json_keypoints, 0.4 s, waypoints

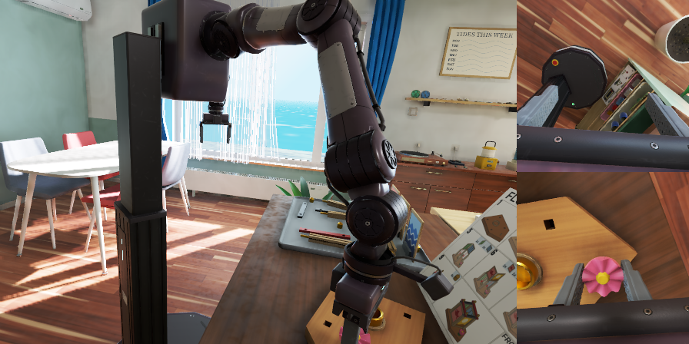R -27 -723 69, -1 -1 -100, -97 -24 1, 44. L 301 236 218, 0 0 -100, 94 -35 0, 110. Base. Camera -393 -900 422, 63 74 -25, 77 -63 7
{"right": {"points": [-25.8, -722.2, 188.6, 4.7, -715.6, 68.4, -57.8, -730.8, 68.9]}, "left": {"points": [300.8, 236.7, 337.6, 361.8, 213.5, 217.8, 240.1, 259.2, 217.4]}, "base": [0.0, 0.0, 0.000]}

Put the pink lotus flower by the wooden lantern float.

{"right": {"points": [-25.9, -723.8, 178.4, 0.6, -718.2, 58.2, -53.7, -731.4, 58.7]}, "left": {"points": [300.9, 236.5, 337.6, 362.0, 213.3, 217.7, 240.3, 258.9, 217.4]}, "base": [0.1, 0.0, 0.000]}
